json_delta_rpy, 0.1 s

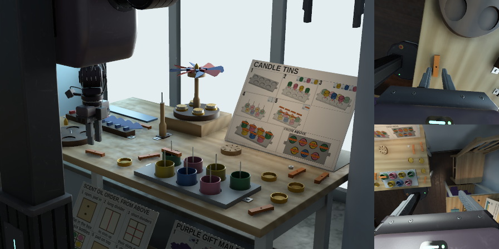R 393 -473 495, 0 0 -100, 0 -100 0, 110. L 315 289 51, 0 0 -100, 99 16 0, 26. Base. Camera -787 -1080 665, 71 63 -31, 66 -75 0

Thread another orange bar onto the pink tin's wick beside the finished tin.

{"left": {"position": {"x": -0.5, "y": -0.2, "z": -10.7}}}
